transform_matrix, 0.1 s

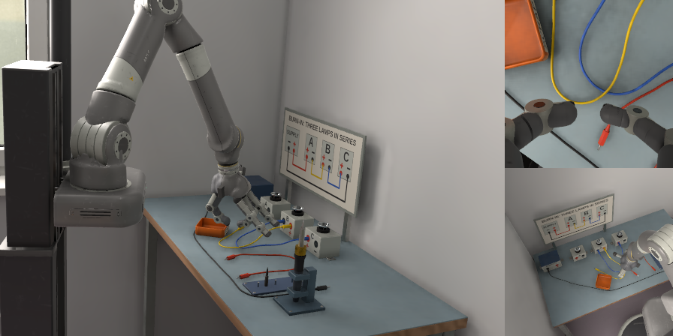R 426 218 875, 16 14 -98, 84 -54 6, 24, tips 0 -25 158, 30 122 159, 0 22 160, -30 122 159. Camera 204 -1486 1487, 15 96 -24, 99 -14 7
matrix: 0.522 0.838 0.161 0.426 0.828 -0.543 0.143 0.218 0.207 0.059 -0.977 0.875; gripper: 0.024; thumb: 0.000 -0.025 0.158; index: 0.030 0.122 0.159; middle: 0.000 0.022 0.160; ring: -0.030 0.122 0.159

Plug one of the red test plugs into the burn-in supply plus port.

matrix: 0.637 0.763 0.109 0.425 0.759 -0.646 0.081 0.186 0.132 0.032 -0.991 0.869; index: 0.030 0.126 0.156; middle: 0.000 0.023 0.160; ring: -0.030 0.125 0.156
